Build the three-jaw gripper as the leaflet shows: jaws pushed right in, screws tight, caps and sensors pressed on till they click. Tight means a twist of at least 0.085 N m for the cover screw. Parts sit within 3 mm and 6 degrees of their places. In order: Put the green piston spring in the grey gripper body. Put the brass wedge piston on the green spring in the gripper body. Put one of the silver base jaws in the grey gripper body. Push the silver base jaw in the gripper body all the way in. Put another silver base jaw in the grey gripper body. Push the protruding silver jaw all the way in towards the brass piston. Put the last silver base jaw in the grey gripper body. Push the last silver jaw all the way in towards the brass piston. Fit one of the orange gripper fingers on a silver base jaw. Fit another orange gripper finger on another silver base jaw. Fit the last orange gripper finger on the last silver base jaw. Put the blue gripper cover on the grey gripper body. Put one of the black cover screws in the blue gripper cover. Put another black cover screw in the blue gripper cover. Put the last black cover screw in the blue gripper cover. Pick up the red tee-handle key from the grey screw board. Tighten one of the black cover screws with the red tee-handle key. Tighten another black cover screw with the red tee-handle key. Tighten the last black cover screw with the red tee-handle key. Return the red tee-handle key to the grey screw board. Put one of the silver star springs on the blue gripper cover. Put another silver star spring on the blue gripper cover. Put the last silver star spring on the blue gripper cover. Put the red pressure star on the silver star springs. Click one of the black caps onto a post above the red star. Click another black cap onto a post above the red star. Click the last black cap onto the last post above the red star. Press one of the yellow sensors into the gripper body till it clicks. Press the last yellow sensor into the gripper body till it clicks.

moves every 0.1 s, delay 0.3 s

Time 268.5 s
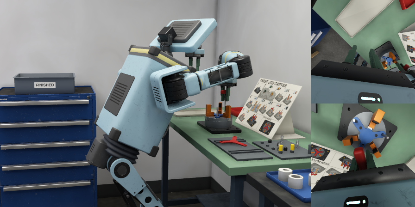C510 R597585772500600499439501580017e600531695 L562549843500600500577500436038e495527862

R501501501501559500500
R501501501501559500500
R501501501501559500500e496488499
R501501501501555500500
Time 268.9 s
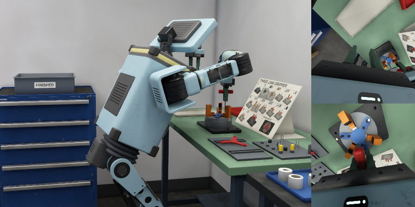C510 R597585772500600499523501597017e599528695 L562549843500600500577500436038e495527862

R501501501501535500500
hold
hold
hold
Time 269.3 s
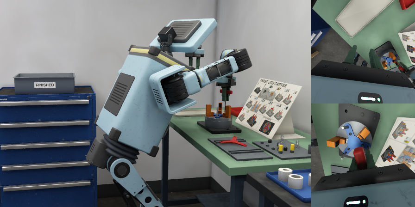C510 R597585772499600499581501559017e597525695 L562549843500600500577500436038e495527862

R500496501500497499500
R500492501500493499500
R500492501501489500500
R500496500501483500500
